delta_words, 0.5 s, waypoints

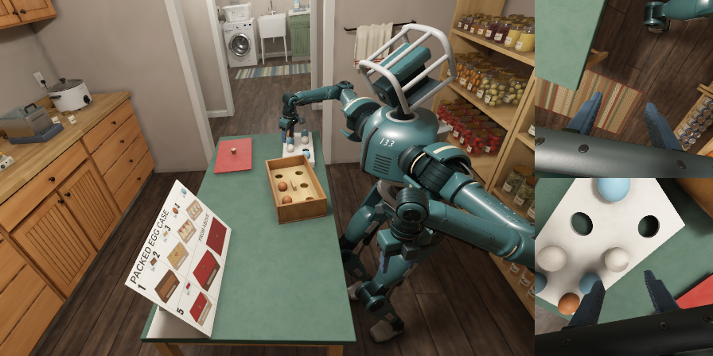R 29 723 1343, -12 99 8, -57 0 -82, 56. L 268 660 481, 0 100 0, 99 0 14, 60. Base. Camera 839, -6 58 81, 99 10 0

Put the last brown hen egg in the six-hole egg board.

R right 22 down 12 away 158 tipaway 3 cw 13 tipleft 3 L right 0 B500500500
